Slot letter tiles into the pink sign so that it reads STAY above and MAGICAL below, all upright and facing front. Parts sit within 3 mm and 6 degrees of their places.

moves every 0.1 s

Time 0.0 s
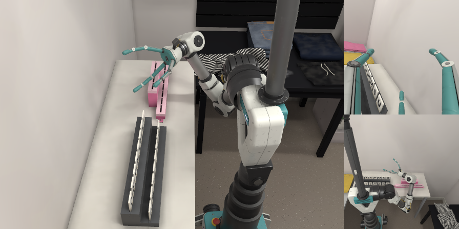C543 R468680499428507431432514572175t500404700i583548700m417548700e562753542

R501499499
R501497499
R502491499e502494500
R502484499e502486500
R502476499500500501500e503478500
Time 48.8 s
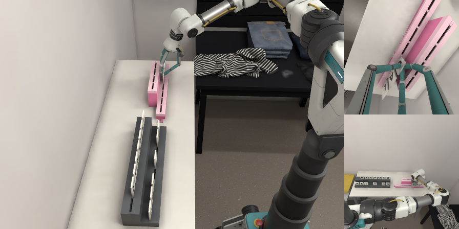C543 R488734578471596501404471505000t500492698i503504699m497504699e596634585

hold
Rt500531486i464477476m536477476
Rt500522491i474483484m526483484
Rt500505498i494494495m506494495
R500498499t500493501i509503500m491503500
R500495499t500491502i510504501m490504501
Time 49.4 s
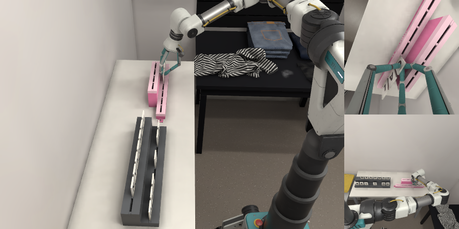C543 R488734578471596501404471505004t500490698i505505698m495505698e596634585

R500490499t500492502i511504502m489504502
R501483499t500496501i506503501m494503501
R501477499t500500499
R501469499t500501499
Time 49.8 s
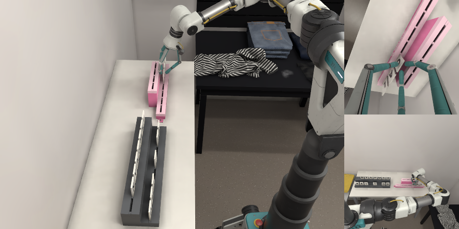C543 R488730578471596501404471505022t500483700i515508700m485508700e597633585

R501463495t500501500m501500500
R500461480i499500500
R499463461
R498471443
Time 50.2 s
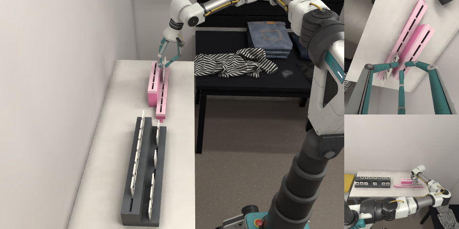C543 R488718573471596501405471505021t500484700i515509700m485508699e599632585

R497480433
R497487429
R497492427
R498494426
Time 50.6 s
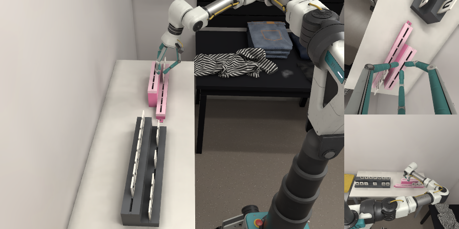C543 R486712550471596501405471505021t500484700i515509700m486508699e592632584

R498496426500500500500e464494490
R498497426e461492487
R497497427e459493484
R497499427e457499481
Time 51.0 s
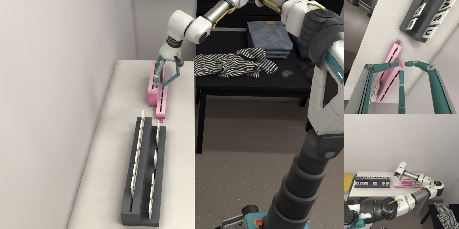C543 R485712526471596502405471505021t500484700i515509700m486508699e579631579

R498500427e454500477
R497500427
R498500427
R498500426
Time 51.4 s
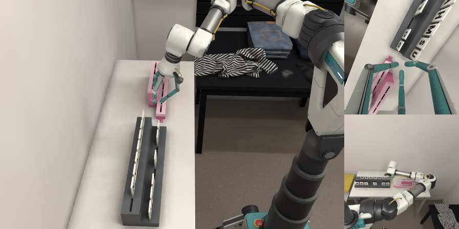C543 R484712501471596501404471505021t500484700i515509700m486508699e562631570

R498501426
R497502426e454503459
R497502427e454503453
R497502427e457501451
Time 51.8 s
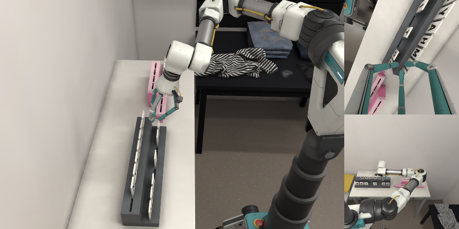C543 R483713479471596501404471505021t500484700i515509700m486508699e545632556

R498503427501500501500e459504447
R498504427e463504446
R498505427
R497507428
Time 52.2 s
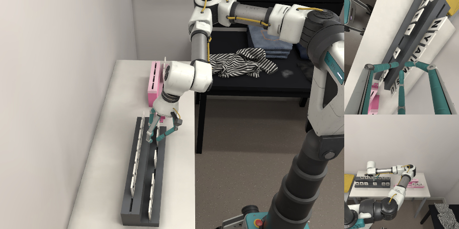C543 R482715452470595503405470505021t500484700i515509700m486508699e532633536

R498511429
R498519435e480515443
R499527444e486517451
R500535463e493520467
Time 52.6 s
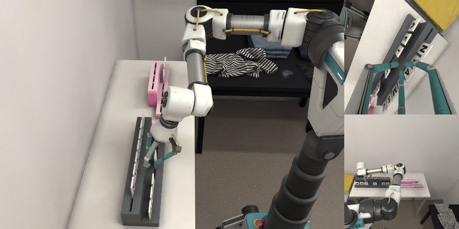C543 R481719432471596503405470505021t500484700i515509700m486508699e524638515

R501540481e499524484
R500535495e502521496
R501528500
R501517500
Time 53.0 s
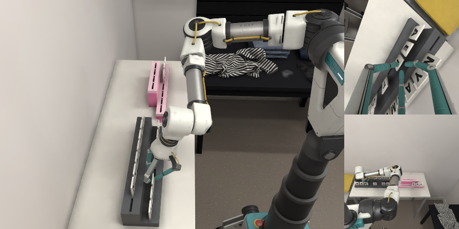C543 R480733425471596502405470505021t500484700i515509700m486508699e523645510

R501510499
R501505499
hold
hold
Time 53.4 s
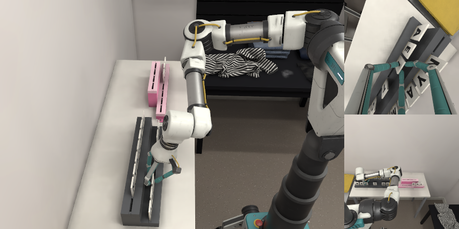C543 R480736425470595502405470505021t500484700i515509700m486508699e524646510

hold
Rt500503500i497498500m502499500
Rt500506500i495497500m504498500
Rm504498500
Rt500506500i495497500m504498500
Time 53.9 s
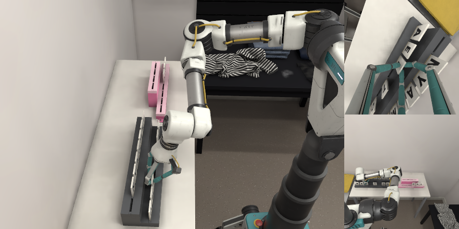C543 R480736425470595502405470505011t500489700i510506700m489507700e524646510

Rt500502500i495497500m504497500
Rt500500499i495497500m504497500
Rt500500499i494496499m505497499
Ri495496499m505497499
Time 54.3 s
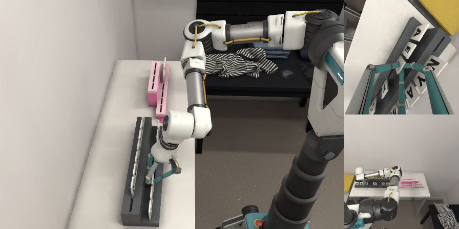C543 R480736425470595502405470505006t500488700i506504700m493505700e524646510

Rt500501500m505497500
hold
Rt500512496i485491493m513492494
Rt500524490i470483483m527484484
R501498499t500533484i460477473m538478474
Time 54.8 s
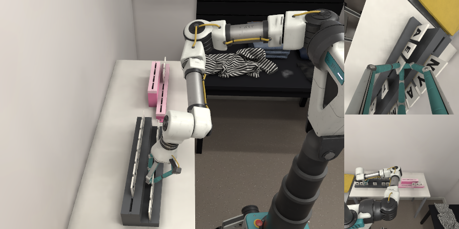C543 R480736425470595502405470505001t500490699i504503700m496503700e524646510

R501495499m537478475
R501491499
R501486499
R501482499
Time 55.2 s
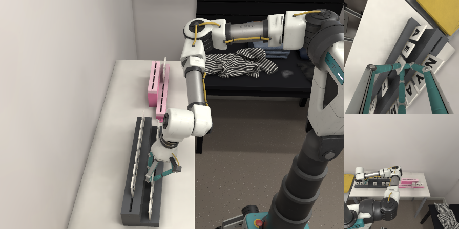C543 R480733425470595502405470505000t500491698i503503699m497503699e524645510

R501476499
R501469502
R502462512e501477516
R503459527e505474529
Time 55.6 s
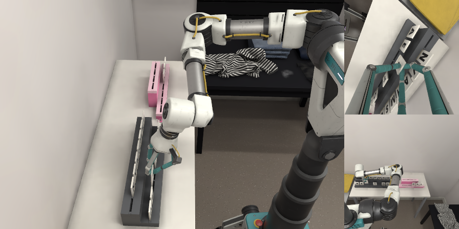C543 R481723427470595502405470505000t500492698i503503699m497503699e523641512

R503461544e512476546
R505467556500500499500e518480555
R505474564e524485560
R505479567e529488561
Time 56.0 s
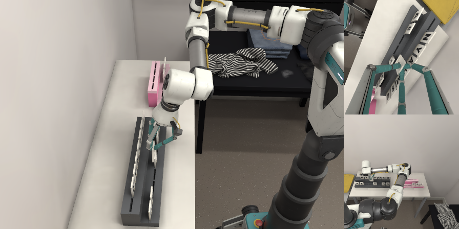C543 R481712446470596502405470505000t500492698i503503699m497503699e528633529

R506485569e533491560
R506490569e538494560
R506494570e542496558
R505495569500500500500e544498553
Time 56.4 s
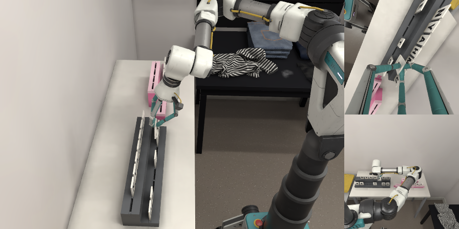C543 R483709470470596501405470505000t500492698i503503699m497503699e540631549

R505498569e546498550
R506500569e549499546
R506502570
R505501570
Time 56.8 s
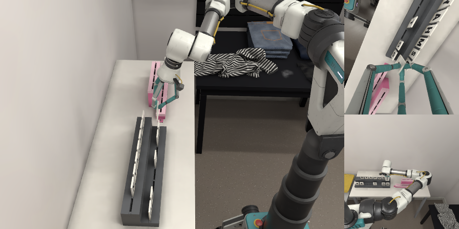C543 R484709494470596501405470505000t500492698i503503699m497503699e556630566

R506504570
R506504570
R505504570
R505504570
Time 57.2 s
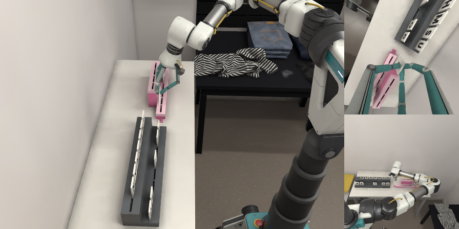C543 R486711518471596501405471505000t500492698i503503699m497503699e573631577

R505505569
R505506569
R505507569500500500500
R506508569
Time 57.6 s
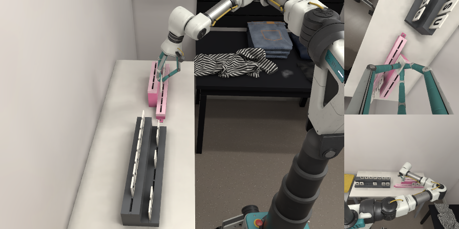C543 R487714542471596501404471505000t500492698i503503699m497503699e587631582

R506511568
R506515563
R504522548
R503527531
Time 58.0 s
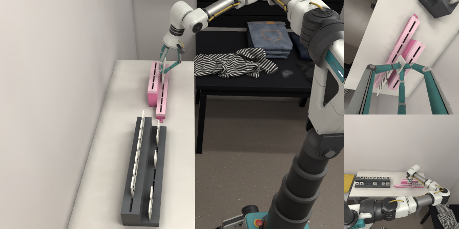C543 R488720562471596501404471505000t500492698i503503699m497503699e596631585

R502527515
R502522505
R501515500
R501509498
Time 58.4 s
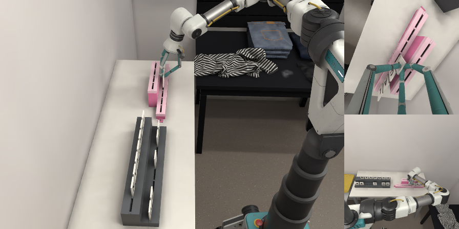C543 R488728565471596501404471505000t500492698i503503699m497503699e596632585

R501504499
hold
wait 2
R500499499
R500501499
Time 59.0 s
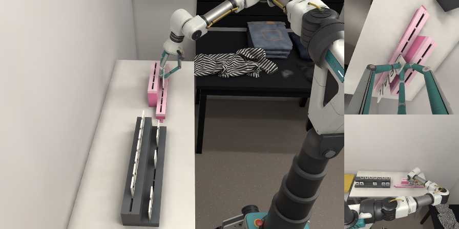C543 R488729565471596501404471505000t500492698i503503699m497503699e596633585

R500504499
R501506499
R500508499
R500508499
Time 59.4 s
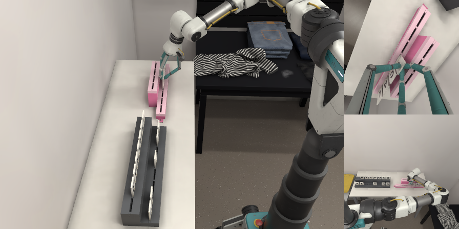C543 R488730565471596501404471505000t500492698i503503699m497503699e595633584

R499509499
R499508499
hold
hold
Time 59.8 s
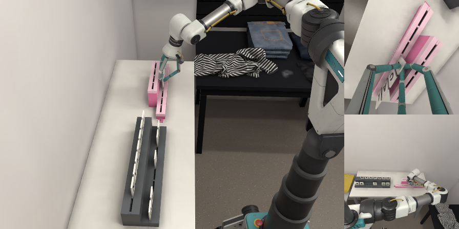C543 R487734565471596501404471505000t500492698i503503699m497503699e593634584

hold
R501500499t500529487i461477475m536478476
Rt500521491i472483483m526484484
Rt500505498i493495495m506495495
R500499499t500493502i509504500m491504500
R500495499t500492502i511505500m490504501
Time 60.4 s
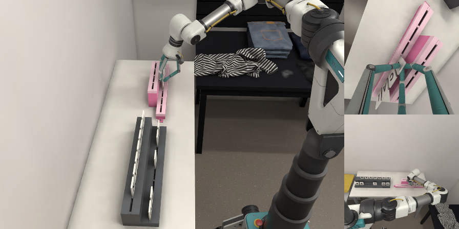C543 R487734565471596501404471505003t500490698i505504698m495505698e593634584

R500490499t500492502
R501483499t500496501i506503501m494503501
R501477499t500499500i503503501m496503501
R501470499t500501500i502502501
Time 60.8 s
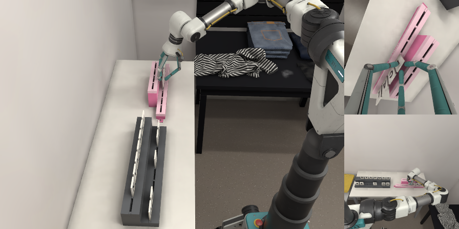C543 R487730565471596501405471505022t500482700i515508699m485508700e595633584

R500464496m500501500
R500461482t500501500i500501500m501500500
R500463466i499500500
R499469448i499499500m501499500
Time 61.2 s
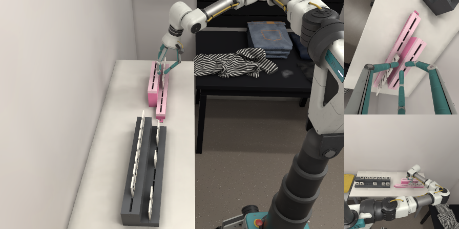C543 R487718561471596501405471505022t500483700i515509700m485509700e596632585

R498477438
R498486431
R497492430e468500491
R498498429e465503488
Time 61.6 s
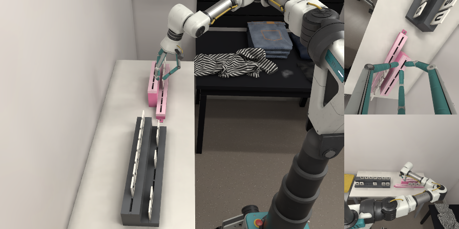C543 R486712540471596501405471505021t500483700i515508700m485508700e587632582

R497502430e461503485
R498506430
R498509430
R499512430
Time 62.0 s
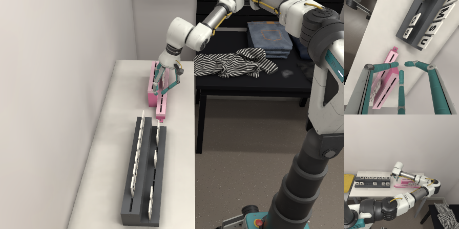C543 R485714516471596501404471505021t500483700i515508700m485508700e573634576

R498515432
R499523441e462514474
R499532453
R500538471
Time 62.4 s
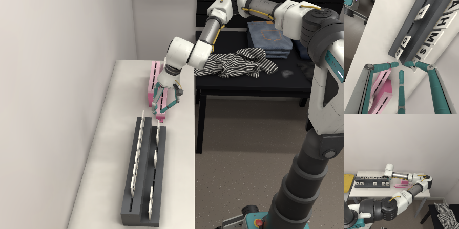C543 R484722495471596502404471505021t500483700i515508700m485508700e559639567

R501538486
R502532496
R502524500
R501515500
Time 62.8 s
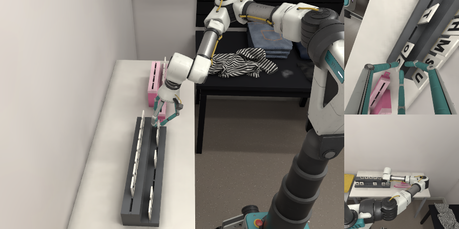C543 R484733492471596501404471505021t500483700i515508700m485508700e557644564

R501509499
hold
R501501499
hold
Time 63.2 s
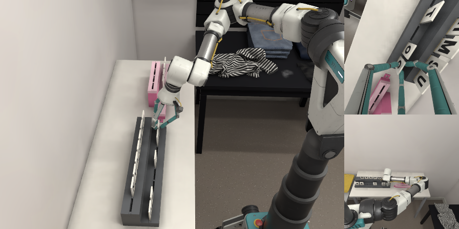C543 R484736492471596501404471505021t500483700i515508700m485508700e557646564

hold
Rt500506500i495497500m505498500
hold
Rt500506500i495497500m505497500
Rt500506500i495497500m505497500
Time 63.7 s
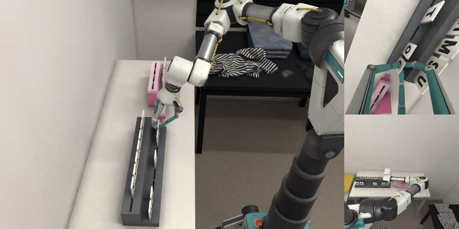C543 R484736492471596501404471505011t500489700i510506700m490506700e557646564

Rt500501500i495497500m505497500
Ri494497499m505496499
Rt500500499i494496499m506496499
Rt500515495i485491493m514491493
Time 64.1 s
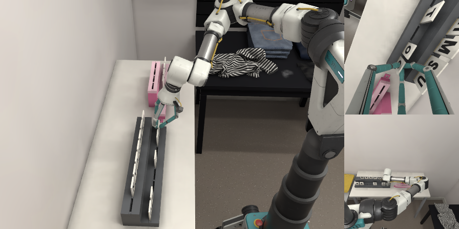C543 R484736492471596501404471505005t500488700i506504700m494504700e557646564

Rt500527489i472483484m528483484
Rt500536483i462477474m539477474
R501496499
R501492499
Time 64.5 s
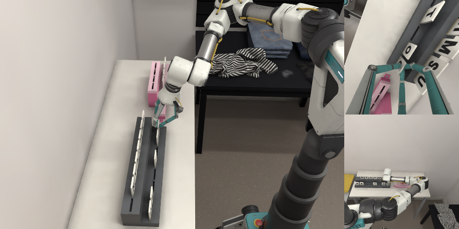C543 R484736492471596501404471505000t500492698i503504699m496504699e557646564

R500488499m537477476
R500484499
R500479499
R501473499i463476476e502486504
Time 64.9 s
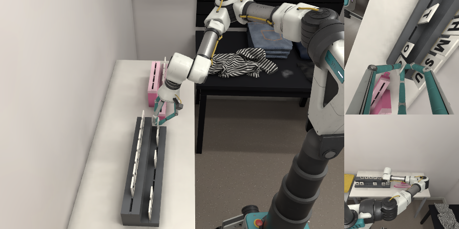C543 R484732492471596501404471505000t500493698i503504699m496504699e557644565

R502470509
R503470527
R505474546
R506478559
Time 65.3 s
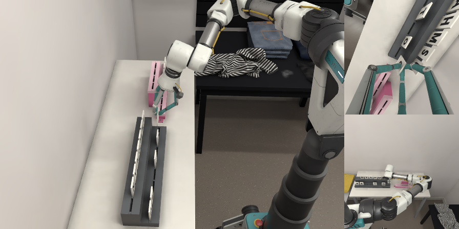C543 R484722499471596501405471505000t500493698i503504699m496504699e562639569

R506482566
R505484568
R505489568
R506495568
